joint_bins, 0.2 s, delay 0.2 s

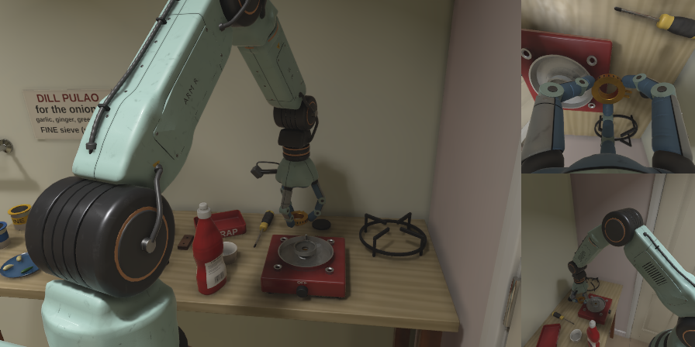R joints 10 37 97 2 39 4, 505 -92 98, 0 0 -100, 96 -27 0, 45, tips 0 -30 146, 27 16 146, -26 15 146. Torso joints 286. Base. Camera -361 -308 598, 87 30 -40, 31 -95 -5

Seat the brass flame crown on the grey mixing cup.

137 121 146 134 118 100 54 128 128 128 128 128 128 128 128 128 128 128 128 128
